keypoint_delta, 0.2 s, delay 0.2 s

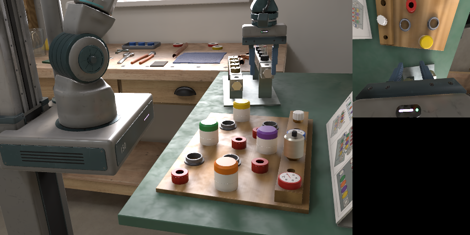R 219 264 998, 0 100 0, -99 0 15, 45. Base. Camera 397, -2 36 93, 100 6 0

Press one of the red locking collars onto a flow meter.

R474547398502499515501500487 B500500500
